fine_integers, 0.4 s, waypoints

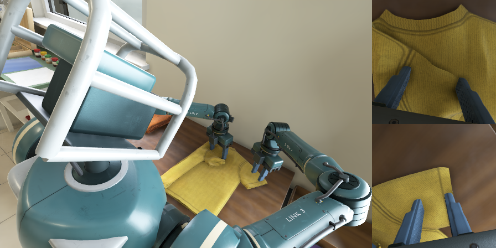R 556 -191 37, 0 0 -100, -51 -86 0, 31. L 576 -4 19, 16 -8 -98, -28 -96 3, 65. Base. Camera -99 -248 614, 70 45 -56, 60 -79 12
55646,-19144,3674,-30265,8337,7,3083,57570,-407,1870,30437,-4269,2560,6500,0,0,0

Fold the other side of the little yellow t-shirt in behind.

55658,-19143,3660,-30264,8338,7,3083,57098,-1869,1781,30432,-4268,2565,8613,-3,1,1
